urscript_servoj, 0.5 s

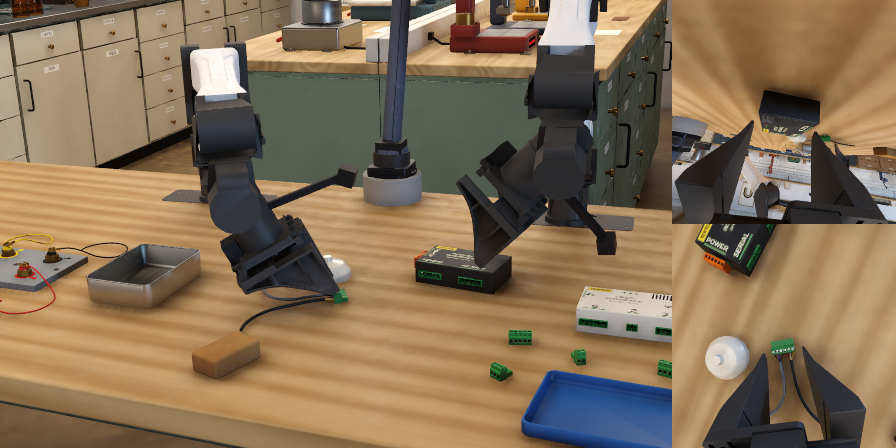R joints 28 64 36 81 64 90, 451 41 30, -22 38 -90, 88 47 -2, 46. L joints -3 15 110 70 48 -110, 347 235 47, -14 -68 -72, 98 -19 -1, 75. Camera 1512 430 479, -89 -32 -32, -32 95 -4
servoj([0.4933, 1.1136, 0.6363, 1.4073, 1.1101, 1.5717]) # right
rq_move(99) # right
servoj([-0.0608, 0.2549, 1.9121, 1.2173, 0.8420, -1.9168]) # left
rq_move(1) # left

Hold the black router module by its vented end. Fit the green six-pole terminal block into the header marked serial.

servoj([0.4962, 1.1034, 0.7122, 1.3408, 1.1060, 1.5735]) # right
servoj([-0.0539, 0.2660, 1.9331, 1.1741, 0.8415, -1.9074]) # left
